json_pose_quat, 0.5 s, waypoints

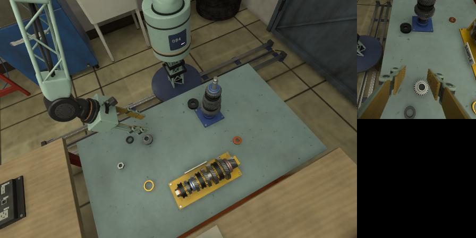R 599 -426 887, 8 54 -84, 99 -14 0, 62. Camera 1006 -376 1618, -42 14 -90, 45 89 -7
{"arm": {"position": [0.599, -0.426, 0.887], "rotation": [0.187, -0.725, -0.627, -0.214], "gripper": 0.062}}

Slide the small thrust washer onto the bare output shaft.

{"arm": {"position": [0.582, -0.529, 0.820], "rotation": [0.177, -0.736, -0.618, -0.213]}}
